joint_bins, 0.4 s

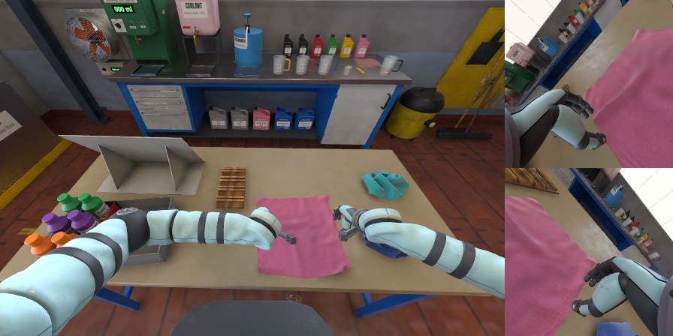R joints 16 65 -44 121 41 -69 81, 388 -289 915, -1 0 -100, 100 1 -1, 37, tips 13 15 104, 18 64 105, 3 65 105. L joints 52 18 -78 102 51 -109 127, 381 -35 915, -1 0 -100, -100 1 1, 39, tips 13 -14 104, 18 -65 105, 4 -65 105. Torso joints 372. Base. Head 0 45. Camera 85 -2 1504, 69 0 -72, 0 -100 0

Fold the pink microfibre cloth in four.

129 126 127 124 127 130 126 127 128 128 128 128 128 128 128 128 128 128 128 127 124 126 133 126 127 128 128 128 128 128 128 128 128 128 128 128 128 128 128 128
